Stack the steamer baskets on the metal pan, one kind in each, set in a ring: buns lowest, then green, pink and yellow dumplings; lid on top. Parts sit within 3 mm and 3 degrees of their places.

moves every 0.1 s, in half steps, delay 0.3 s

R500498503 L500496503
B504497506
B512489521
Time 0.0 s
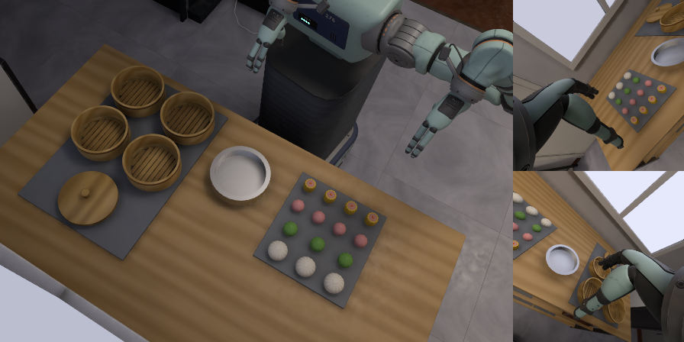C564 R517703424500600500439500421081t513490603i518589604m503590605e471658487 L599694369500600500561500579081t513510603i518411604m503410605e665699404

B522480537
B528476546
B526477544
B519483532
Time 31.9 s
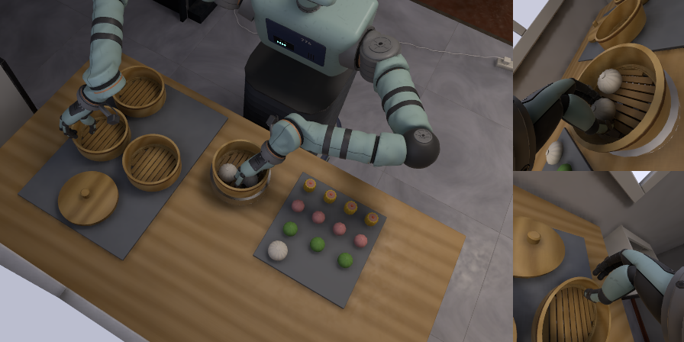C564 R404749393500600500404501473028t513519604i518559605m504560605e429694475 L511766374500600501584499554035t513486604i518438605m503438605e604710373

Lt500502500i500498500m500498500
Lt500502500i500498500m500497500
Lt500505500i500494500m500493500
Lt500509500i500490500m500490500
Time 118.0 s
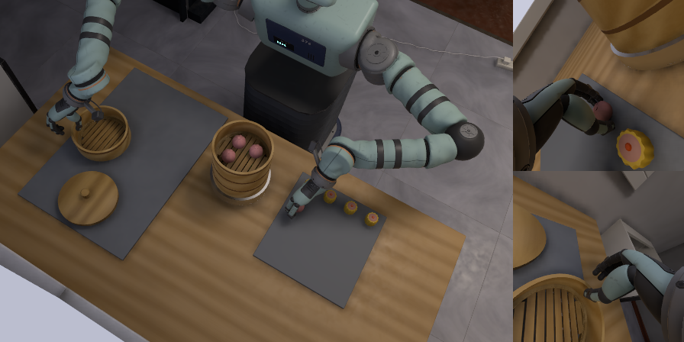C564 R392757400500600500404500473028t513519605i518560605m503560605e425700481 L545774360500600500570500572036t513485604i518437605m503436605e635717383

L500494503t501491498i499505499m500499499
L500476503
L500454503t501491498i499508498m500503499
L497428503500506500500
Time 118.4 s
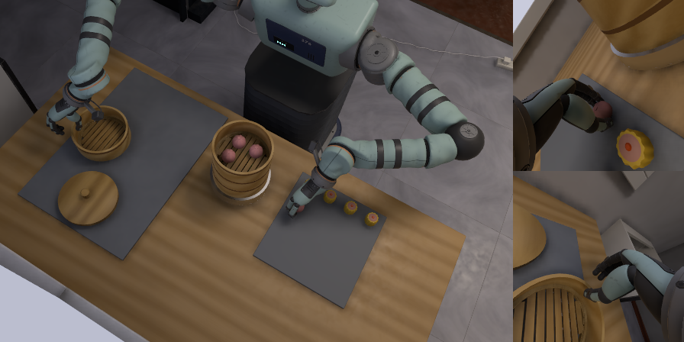C564 R392757400500600500404500473028t513519605i518560605m503560605e425700481 L545774360500600500570500572029t513481604i518440605m503438605e635717383

L495408503500512500500m500503500
L491400505500520500500i500507499
L484400507500526500500
L475402508500528500500t500491499i500507499
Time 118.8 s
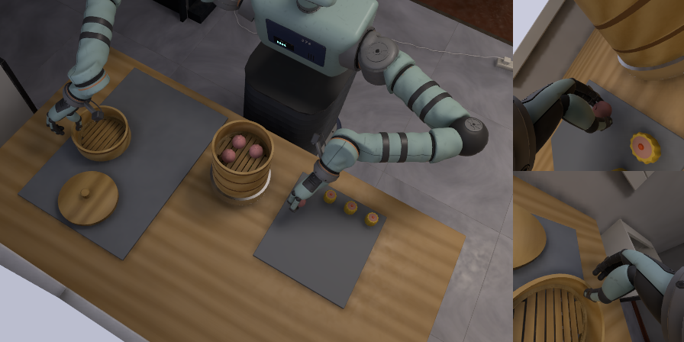C564 R392756400500600500404500473028t513519605i518560605m503560605e425699481 L544762360500600499572500569026t513479604i517441605m503440604e636713384

L467404512500528500500
L455412518500528500500
L441422522502528501500t501491498i500508499m500503500
L430436526500528500500
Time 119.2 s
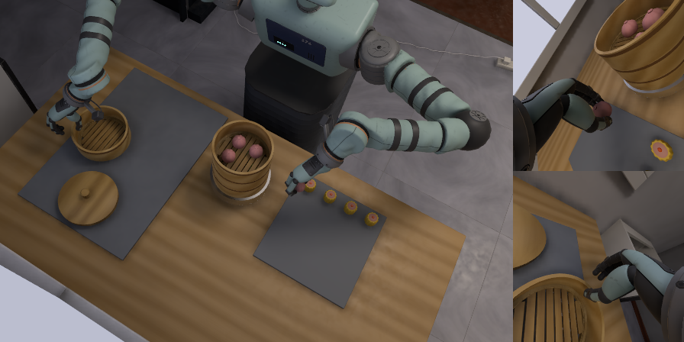C564 R392756400500600500404500473028t513519605i518560605m503560605e425700481 L540741361500600499584500554024t512478604i518442605m503441604e634707384

L421452528500528500500
L414476530499526502500t502490498i500509498m500504499
L414500530499522502500
L434522524499514502500e439510487
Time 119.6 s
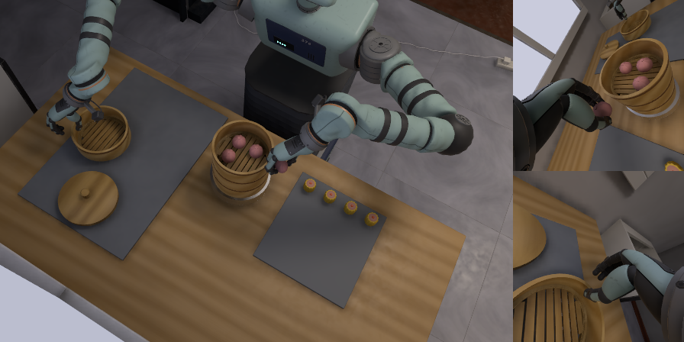C564 R392757400500600500404500473028t513519605i518560605m503560605e425700481 L526725366501600500594499535023t512478604i518442606m503442605e621703378

L459536516499506502500
L482536509
L497532503
L502516501
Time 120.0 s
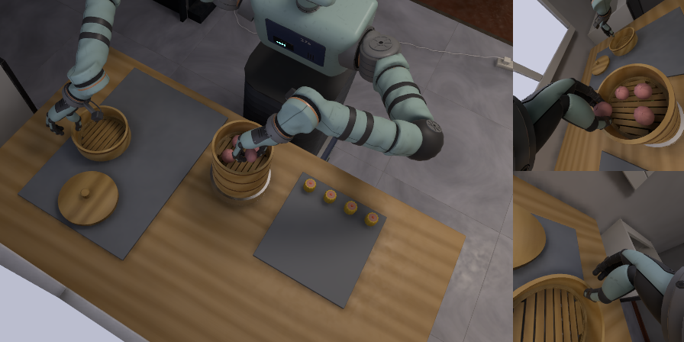C564 R392757400500600500404500473028t513519605i518560605m503560605e425699481 L509727371501600499598499521022t512478604i518443606m503443605e604703374

L503504500
L502498501
hold
hold
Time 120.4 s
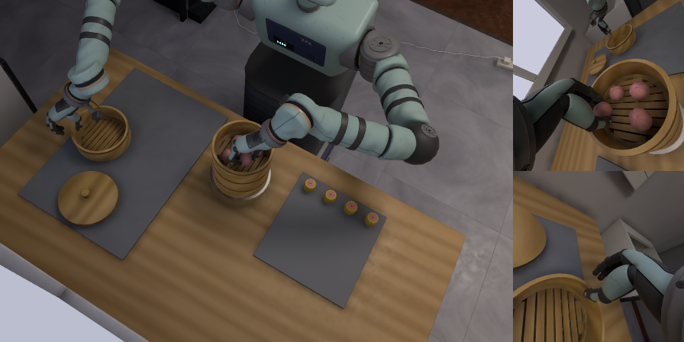C564 R392757400500600500404500473028t513519605i518560605m503560605e425699481 L508733372500600499598500521022t512478604i518443606m503443605e602707373

hold
R500512503 L504518501502502501500
R500528503 L506536499
R502540501 L504540498502500501500
R502544501 L502532501
R500536503 L500516503
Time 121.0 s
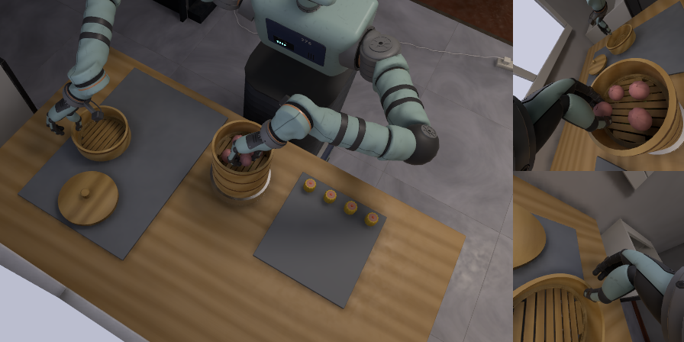C564 R392758400500600500404500473028t513519605i518560605m503560605e424700481 L508735372500600500598500520022t512478604i518443606m503443605e603708373

R502522504
R503508503
hold
L503498500
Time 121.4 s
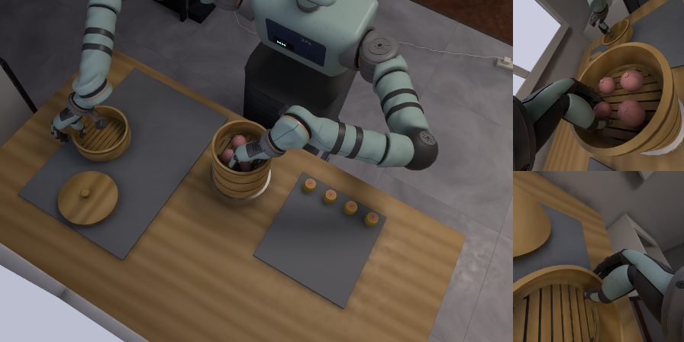C564 R392767400500600500404500473028t513519605i518560605m503560605e424704480 L508742371499600500598501520022t512478604i518443606m503443605e604712372

hold
hold
hold
R500496503
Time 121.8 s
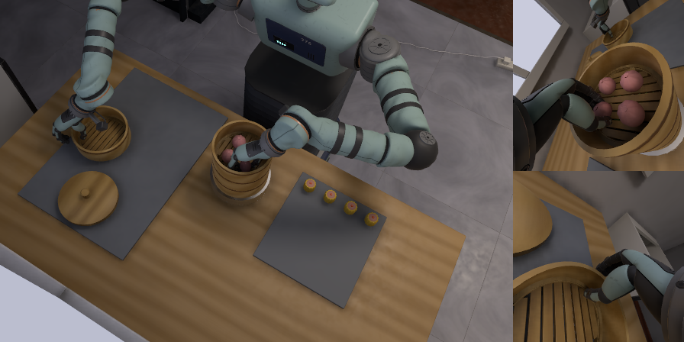C564 R392769400500600500404500473028t513519605i518560605m503560605e423704479 L508742371499600500598501520022t512478604i518443606m503443605e604712372

hold
R500498503
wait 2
Lt503490497
Rt500506500i500494500m500496500 Lt501495499i499504499m500501500
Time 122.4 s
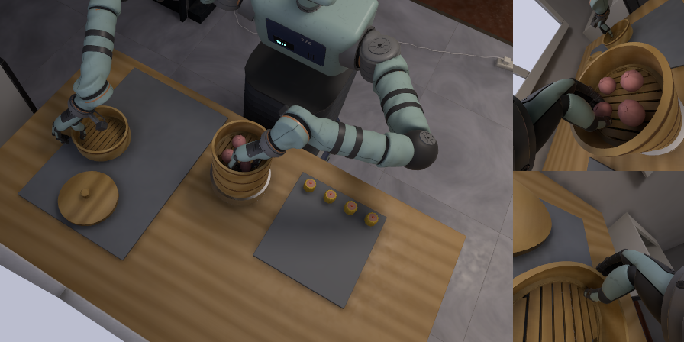C564 R392769400500600500404500473028t513519605i518560605m503560605e423705480 L508742371499600500598501520022t512478604i518443606m503443605e604712372

Lt499500500i500501500m500500501
Rt500506500i500494500m500496500 Lt499501500i500499500m500499500
Rt500505500i500494500m500496501 Lt500501500i500498500m500498500
Rt500505500i500494500m500496500 Lt500502500i500498500m500497500
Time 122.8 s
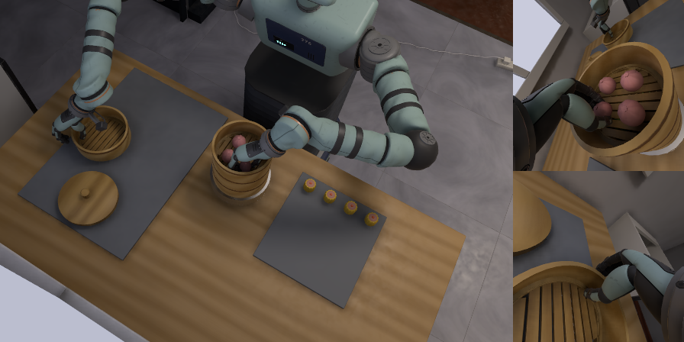C564 R391769400500600500404500473026t513520605i518559606m503559605e423705480 L508742371499600500598501520022t513478604i518443606m503443605e604712372

Rt500505500i500494500m500495500 Lt500502500i500497500m500497500
Rt500505500i500494500m500494500 Lt500508500i500492500m500493500
Rt500505500i500494500m500495500 Lt500506500i500494500m500495500
Rt500505500i500494500m500495500
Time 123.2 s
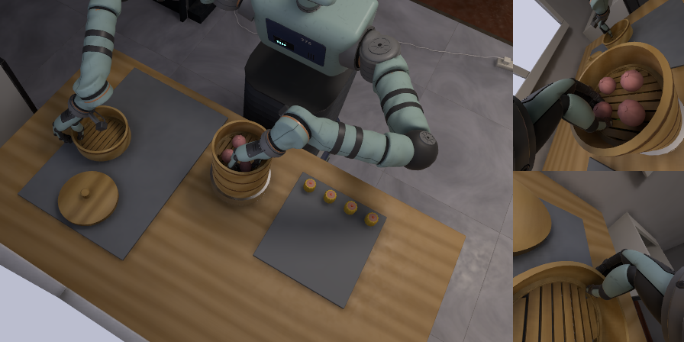C564 R391769400500600500404500473013t513527605i518551606m503554606e423705480 L508742371499600500598500520027t512481605i518441606m503441605e604712372

Rt500500499i500496499m500494499
Ri500498499m500495500
Rt500512496i499492497m500498499
R503496503t503530487i498484492m501495496 Lm500499500
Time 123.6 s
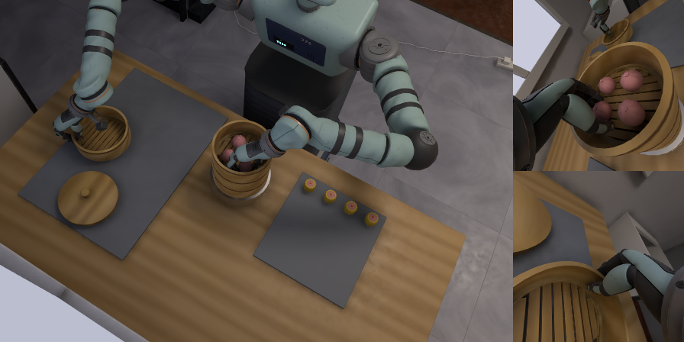C564 R392769400500600500404500473003t513531605i518545606m503547605e423705480 L508742371499600500598500520039t512487605i518434606m503435605e604712372

Rt506542475i497475486m501490493
Rt507543472i497472483m501489493 L503484503
Rt506540473i496471482 L502460501
L504436501
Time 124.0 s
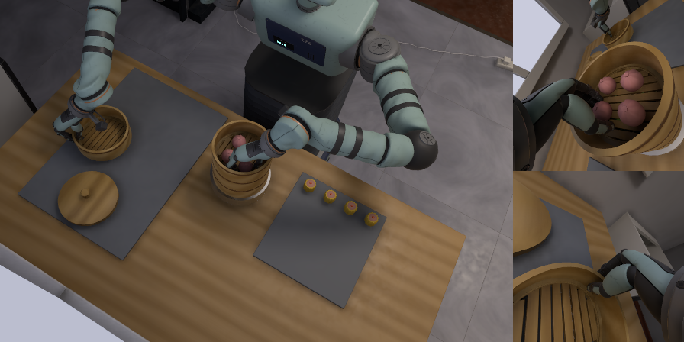C564 R392769400500600500404500473000t513531605i518542606m503543604e423705480 L508742371499600500598500520040t512487605i518434606m503435605e604712372

L509420502
L531430497500498500500
L564458488500492500500
L592486479500486500500
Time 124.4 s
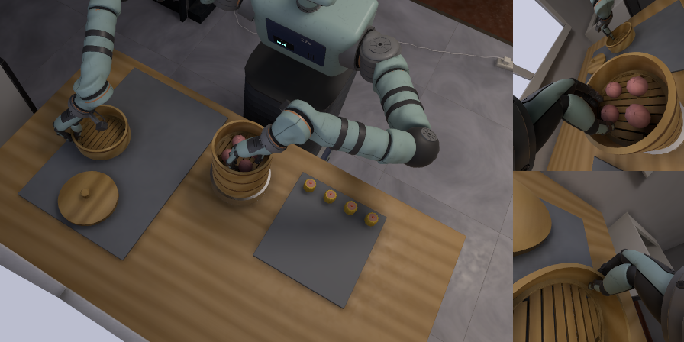C564 R392769400500600500404500473000t513533604i518543606m503544604e423705480 L508735371499600500598501520040t512487605i518434606m503434605e603708373

L604508476501480498500
L607522476501476498500
L606530477501474498500
L604536479501474498500
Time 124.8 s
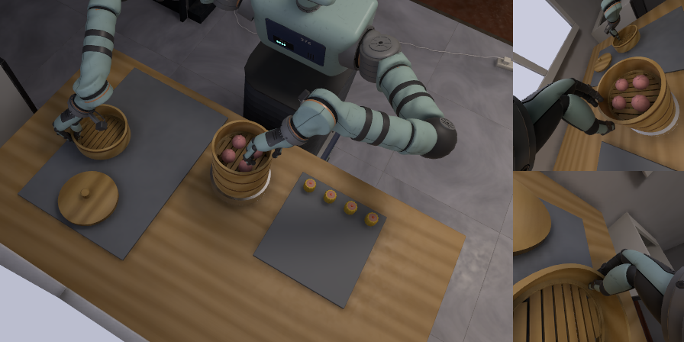C564 R391769400500600500404500473000t512533604i518543606m503544604e423705480 L520725368499600500597501526041t512487605i518434606m503434605e614703376

L602540479501474498500
L600542478500474497500
L599544480501474498500
L599546480501474498500
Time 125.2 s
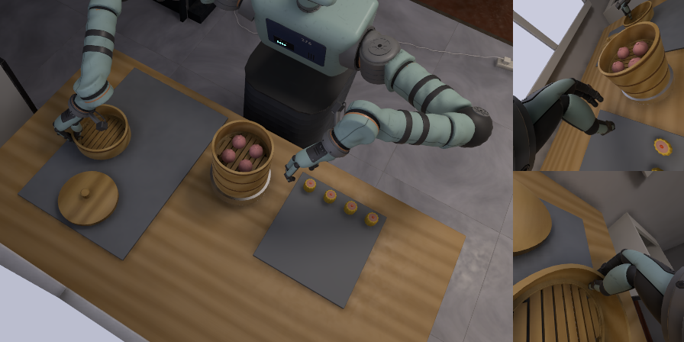C564 R392769400500600500404500473000t512533604i518543606m503544604e423705480 L543732363499600501590501544041t512487605i518434606m503434605e636704386

L596548480500474497500
L593552480498474499500
L593556480500476500500
L586556482501478498500e519492541
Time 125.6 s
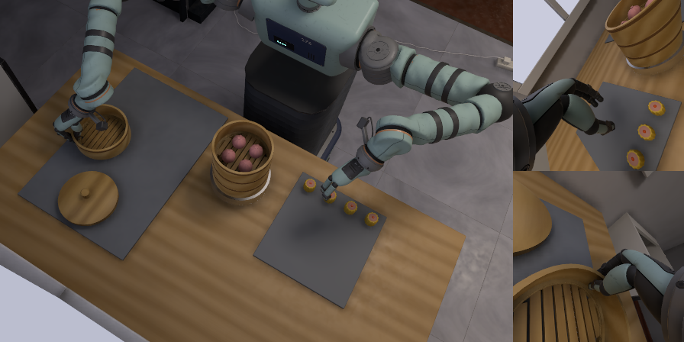C564 R392769400500600500404500473000t512533604i518543606m503544604e423705480 L565742358499600501579500561041t512487605i518434606m503434605e652701403

L577558485501484498500
Rt508540473 L558552488500490500500
L535540495
L516524500498498499500
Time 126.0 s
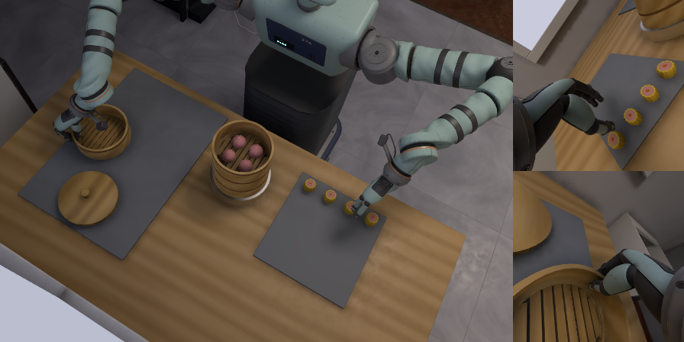C564 R392769400500600500404500473000t512533604i518543606m503544604e423705480 L585755354499600501567500574041t512487605i518434606m503434605e658697416

L504508501
hold
hold
hold
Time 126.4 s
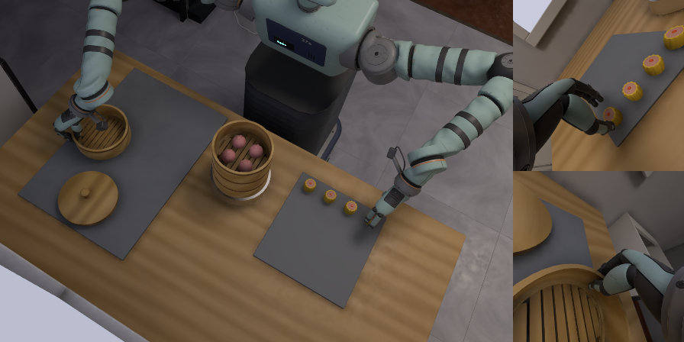C564 R392769400500600500404500473000t513533604i518543606m503544604e423705480 L594765352499600501563500577041t512487605i518434606m503434605e659696419

L502498501
R500484503
R500460503
R508432499 L500496503
R521410496
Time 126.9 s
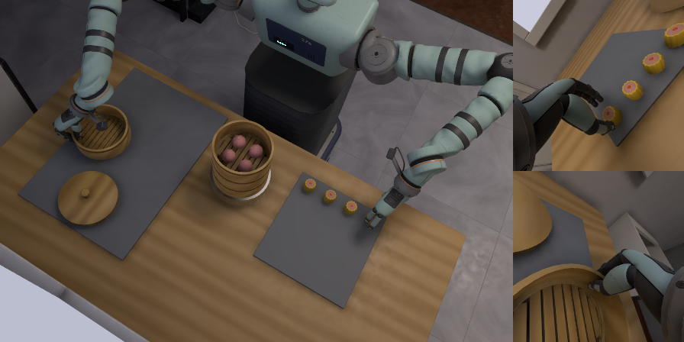C564 R392769400500600500404500473000t513533604i518543606m503544604e423705480 L594765352500600500563500578041t512487605i518434606m503434605e659696418

R538402492
R556406488
R572416484
R580426480
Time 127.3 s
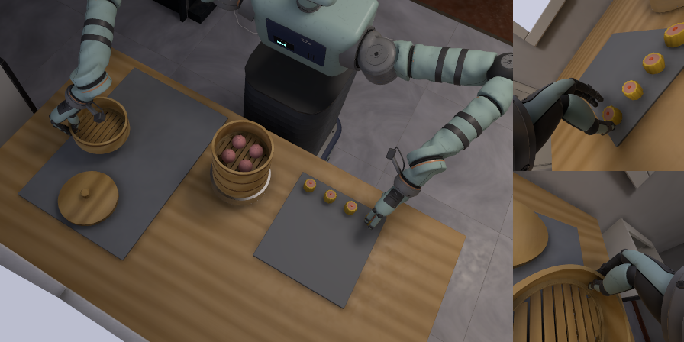C564 R394756400500600500404500473000t513533604i518543606m503544604e425699481 L594765352500600500563500578041t512487605i518434606m503434605e659696418

R586432480503500500500
R590436478
R593442477
R594446479
